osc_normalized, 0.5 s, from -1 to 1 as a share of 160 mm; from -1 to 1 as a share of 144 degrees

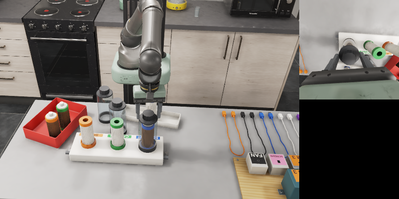R 653 127 208, 0 0 -100, 16 -99 0, 66. Base. Camera 1514 161 911, -81 -3 -59, -5 100 2

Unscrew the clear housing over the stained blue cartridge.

[-0.021, -0.005, 0.000, 0.001, 0.000, -0.001, -0.02, 0.000, 0.000, 0.000]
